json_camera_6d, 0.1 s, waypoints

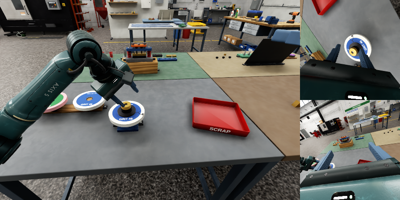R 307 -128 273, -28 -51 82, 96 -11 26, 110. L -75 -13 466, 33 48 82, -66 73 -16, 58. Base. Head -4 36. Camera 1314, 0 -81 -59
{"right": {"position": [0.307, -0.128, 0.273], "rotation": [0.044, -0.855, -0.516, 0.960, -0.107, 0.259], "gripper": 0.110}, "left": {"position": [-0.075, -0.013, 0.466], "rotation": [0.672, 0.489, -0.556, -0.664, 0.731, -0.160], "gripper": 0.058}, "base": [0.000, 0.000, 0.000], "head": [-0.073, 0.628]}

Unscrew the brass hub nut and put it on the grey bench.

{"right": {"position": [0.307, -0.128, 0.273], "rotation": [0.044, -0.855, -0.517, 0.960, -0.108, 0.259], "gripper": 0.110}, "left": {"position": [-0.074, -0.016, 0.473], "rotation": [0.531, 0.613, -0.584, -0.808, 0.574, -0.132], "gripper": 0.058}, "base": [0.000, 0.000, 0.000], "head": [-0.076, 0.627]}
